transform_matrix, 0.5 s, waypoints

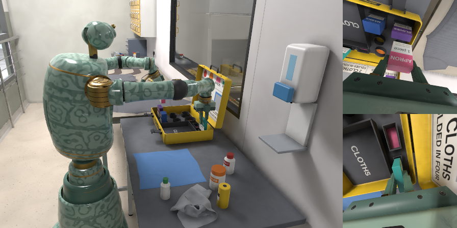R 639 -137 98, 1 0 -100, 99 -16 1, 17. L 522 184 182, 42 -6 -91, 15 99 1, 56. Base. Camera -55 -1226 663, 38 84 -38, 91 -40 3
right matrix: 0.162 0.987 0.012 0.639 0.987 -0.162 0.003 -0.137 0.005 0.012 -1.000 0.098; gripper: 0.017
left matrix: -0.895 0.147 0.420 0.522 0.136 0.989 -0.056 0.184 -0.424 0.007 -0.906 0.182; gripper: 0.056
base: 0.000 0.000 0.000

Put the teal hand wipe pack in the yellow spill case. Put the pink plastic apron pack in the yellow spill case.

right matrix: 0.162 0.987 0.012 0.639 0.987 -0.162 0.003 -0.137 0.005 0.012 -1.000 0.090; gripper: 0.013
left matrix: -0.895 0.147 0.420 0.521 0.136 0.989 -0.056 0.184 -0.424 0.007 -0.906 0.182; gripper: 0.051
